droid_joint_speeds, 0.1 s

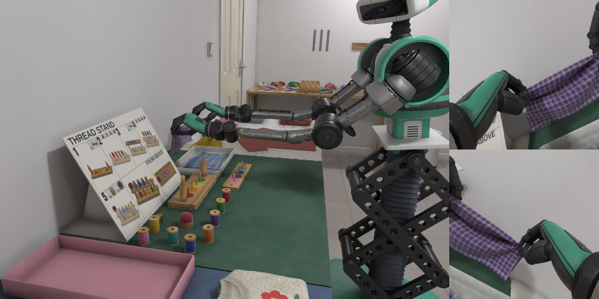R joints 46 4 -16 54 -26 -2 41, 789 -125 160, 79 15 -59, 59 7 80, 0, tips 16 42 122, 21 56 125, 4 55 124, -12 52 122, -28 54 109. L joints 48 -13 5 48 -64 5 54, 793 76 158, 81 -15 -57, -57 5 -82, 0, tips 16 -43 122, 21 -56 125, 4 -56 124, -12 -52 122, -28 -55 109. Torso joints 254. Base. Camera 331 1307 496, 21 -93 -30, -97 -22 1

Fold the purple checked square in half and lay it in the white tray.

[0.01, 0.00, 0.01, -0.01, 0.00, 0.01, 0.00, 1.00, 0.000, 0.000, 0.000, 0.000, 0.000, 0.000, 0.000, 0.000, 0.000, 0.000, 0.000, 0.000, 0.000, 0.000, 0.000, 0.01, -0.01, 0.02, -0.02, 0.00, 0.01, -0.02, 0.99, 0.000, 0.000, 0.000, 0.000, 0.000, 0.000, 0.000, 0.000, 0.000, 0.000, 0.000, 0.000, 0.000, 0.000, 0.000, 0.000, 0.000, 0.000, 0.00]
